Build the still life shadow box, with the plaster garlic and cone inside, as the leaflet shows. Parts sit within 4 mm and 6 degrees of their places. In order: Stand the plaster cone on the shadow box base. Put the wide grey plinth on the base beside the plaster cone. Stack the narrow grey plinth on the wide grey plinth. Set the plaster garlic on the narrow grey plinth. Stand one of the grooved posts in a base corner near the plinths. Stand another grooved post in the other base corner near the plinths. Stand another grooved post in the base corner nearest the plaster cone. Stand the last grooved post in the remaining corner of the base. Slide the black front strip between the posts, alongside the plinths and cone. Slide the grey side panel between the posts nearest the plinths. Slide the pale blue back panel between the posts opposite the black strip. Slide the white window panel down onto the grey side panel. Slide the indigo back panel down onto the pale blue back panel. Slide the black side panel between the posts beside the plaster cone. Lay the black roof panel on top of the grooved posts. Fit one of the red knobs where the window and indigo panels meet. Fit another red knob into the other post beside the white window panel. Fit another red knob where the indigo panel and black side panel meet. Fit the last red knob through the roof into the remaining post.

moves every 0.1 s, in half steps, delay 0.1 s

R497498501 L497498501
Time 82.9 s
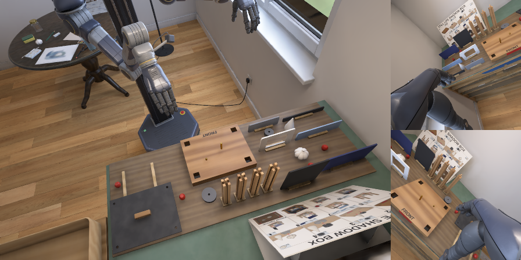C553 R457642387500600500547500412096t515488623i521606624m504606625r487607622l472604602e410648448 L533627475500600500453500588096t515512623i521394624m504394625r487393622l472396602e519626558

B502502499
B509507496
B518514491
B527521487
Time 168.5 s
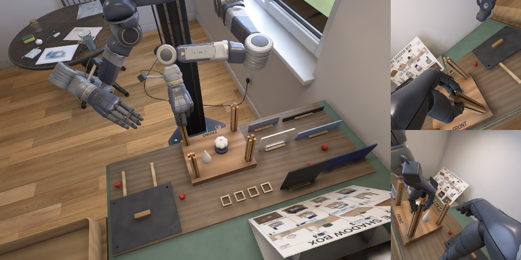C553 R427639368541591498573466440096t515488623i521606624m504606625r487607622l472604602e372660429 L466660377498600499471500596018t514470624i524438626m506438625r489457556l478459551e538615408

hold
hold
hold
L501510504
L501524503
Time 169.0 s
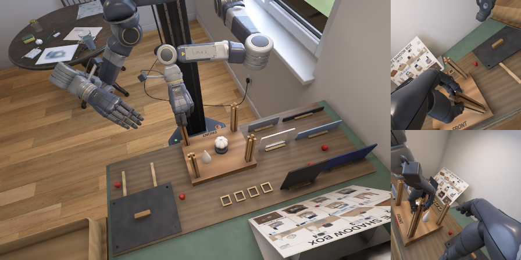C553 R427639368541591498573466440096t515488623i521606624m504606625r487607622l472604602e372660429 L466660377498600499471500596018t514470624i524438626m506438625r489457556l478459551e538615408

L501528503
L501524503
L501514503
hold
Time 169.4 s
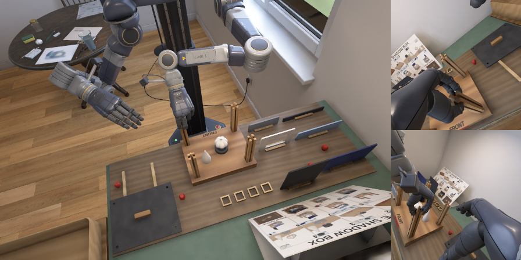C553 R427639368541591498573466440096t515488623i521606624m504606625r487607622l472604602e372660429 L466665377498600499471500596018t514470624i524438626m506438625r489457556l478459551e538618409

hold
Lt502478492i498513495m500511495
L501498503t501492498i499505499m500504499
Lt500501500i500499500m500499500
L501492503t500502500i500497500m500498500
L501470504t500502500i500496500m500496500
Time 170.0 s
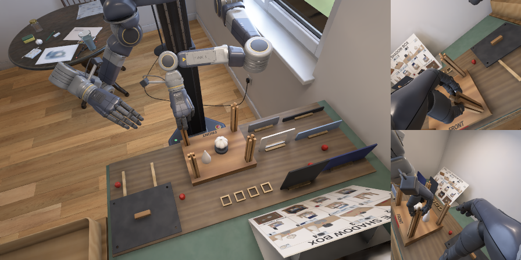C553 R427639368541591498573466440096t515488623i521606624m504606625r487607622l472604602e372660429 L466666377498600499471500596020t514472624i524438626m506437626r489457556l478459551e538619409

L503442503t500503500i500496500m500496500e497466495
L509420505t501508500i500490500m500491500r500502504l500501502e499454496
L518412508t501506500i500492499r500501504l501502505e509450499
Re498502499 L548426515r500502507l500501504e545436510
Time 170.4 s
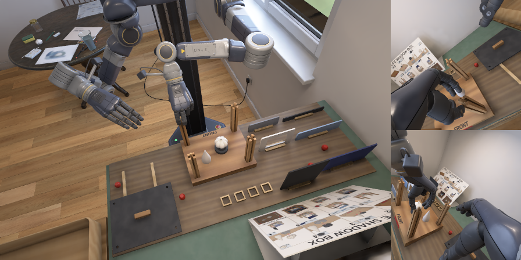C553 R427638368541591498573466440096t515488623i521606624m504606625r487607622l472604602e373660430 L467655377498600499471500596029t514476624i524432626m506432626r490457556l478459551e538612408

L579448521r500500504e581426528
L598476527r500500503l500500502e598454542
L605498531r500500502e599494550
L604510531503500499500r500500502e597508558
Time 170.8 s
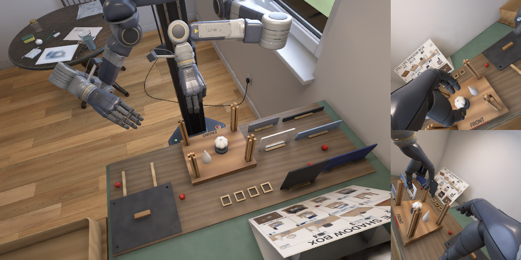C553 R427639368541591498573466440096t515488623i521606624m504606625r487607622l472604602e372660429 L482643381498600499471501596039t515480624i524426625m506426626r490459563l478460556e553600414

L602516528r500500502l500500502
L600518528r500500502
L600518528e587522590
L602520528r500501501l501500501e584520604
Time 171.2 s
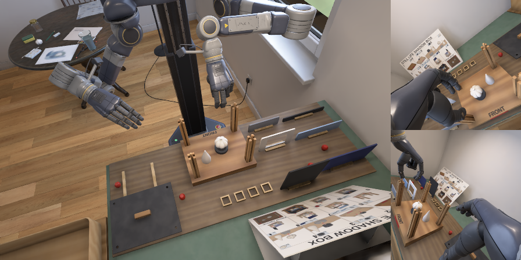C553 R427639368541591498573466440096t515488623i521606624m504606625r487607622l472604602e372660430 L504646387498600500471500596039t515480624i524426625m506426626r490459565l478460558e575603429

L604520531e571524615
L602520530501502498500e563522625
L602520528l500501501e549526631
L602520528e532526632
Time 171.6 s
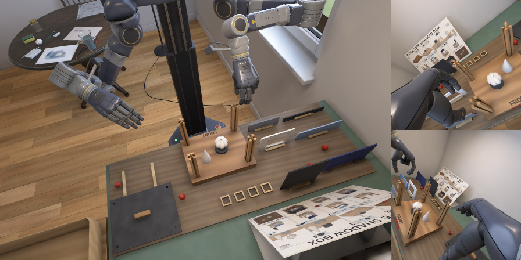C553 R427638368541591498573466440096t515488623i521606624m504606625r487607622l472604602e372660429 L527651393498600500472500596039t515480624i524426625m506426626r490460566l479460559e591608454

L600522528e518524629
L600522528e504524625
L600524528e494524618
L598530529e486520609
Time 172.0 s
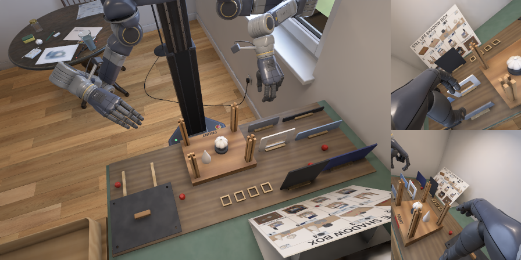C553 R427638368541591498573466440096t515488623i521606624m504606625r487607622l472604602e372660430 L549656399499600500472500596039t515480624i524426625m506426626r490460566l478461560e595614483

L597534526e481518593
L595540526e477520579
L591546525499500497500e476522564
L586554525e475524551
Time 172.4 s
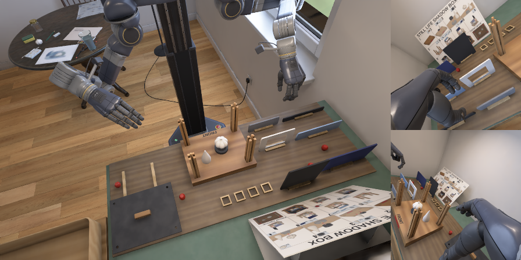C553 R427638368541591498573466440096t515488623i521606624m504606625r487607622l472604602e372660429 L571664404498600500472500596039t515480624i524426625m506426626r490460566l478461560e591618504

L581562523e478526537
L571572520501502498500
L560582517
L544588514
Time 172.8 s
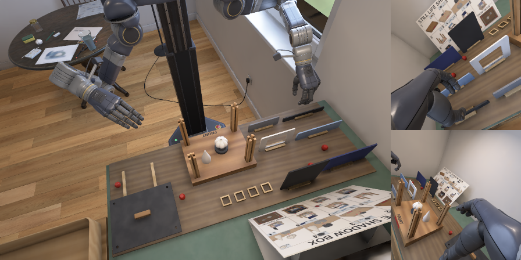C553 R427638368541591498573466440096t515488623i521606624m504606625r487607622l472604602e372660429 L588677409499600500473500596039t515480624i524426625m506426626r490460566l478461560e586624513

L530588512e487536500
L517574507
L505554504
L499528502
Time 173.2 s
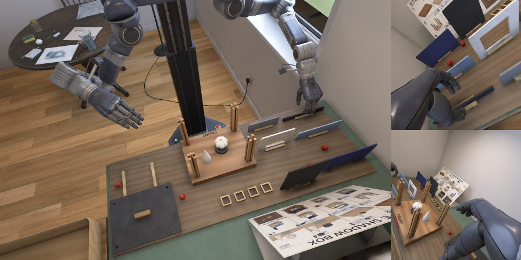C553 R427638368541591498573466440096t515488623i521606624m504606625r487607622l472604602e372660429 L596696411500600500473500596039t515480624i524426625m506426626r490460566l478461560e583632513

hold
hold
hold
hold
L499512502t500497501i499503501m500505500
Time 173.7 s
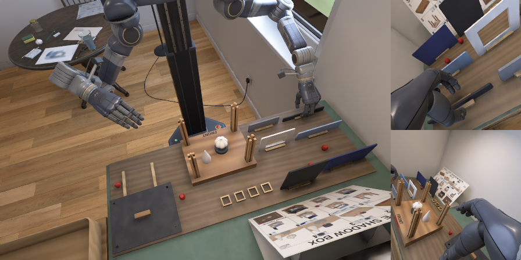C553 R427638368541591498573466440096t515488623i521606624m504606625r487607622l472604602e372660429 L596700411500600500473500596039t515480624i524426625m506426626r490460566l478461560e583634513

L497526501t500490501i499510501
L496528501t500494500m500505500
L498522499t500494500m500506500
L497512501502500501500t500498499i500503499m500501499
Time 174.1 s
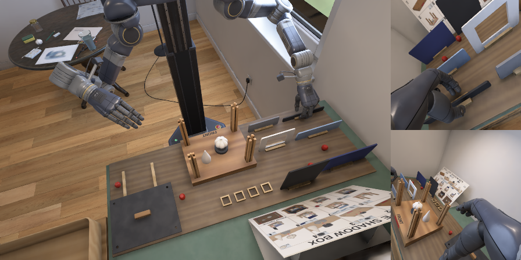C553 R427638368541591498573466440096t515488623i521606624m504606625r487607622l472604602e372660429 L596704411500600500473500596026t515473625i523434626m506431626r490460566l478461560e582637512

L499504502t500492498i500504498m500503498r500500499l501499499
Lt500498500i500500499m500502500r501500500l501500500
L499498502t500495499i500502500m500504500r500500499l501500499
Lt500501501m500501501r500500501l500500501
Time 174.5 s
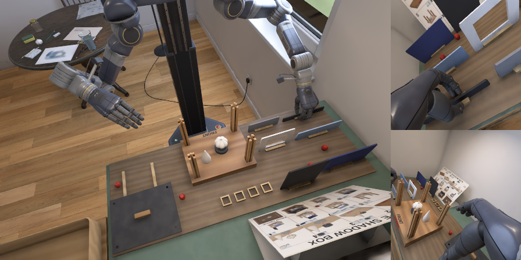C553 R427638368541591498573466440096t515488623i521606624m504606625r487607622l472604602e372660429 L596706411499600501473499596017t515468623i523439624m506435624r490460566l479461559e582637511

Lt500497500i500503500m500504500
Li500504500m500504500
Lt500496500i500504500
Lt500497500m500504500l500500499
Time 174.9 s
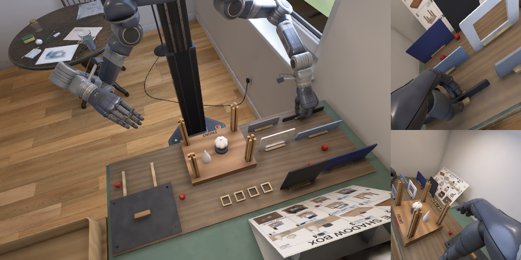C553 R427638368541591498573466440096t515488623i521606624m504606625r487607622l472604602e372660429 L596706411500600501473499596012t515466624i523440625m506439625r490460566l479461560e582637511

Lt500497500i500504500m500504500
Lt500497500i500504500m500504500
Lt500497500i500504500m500504500
Lt499500500i500499500m500504500
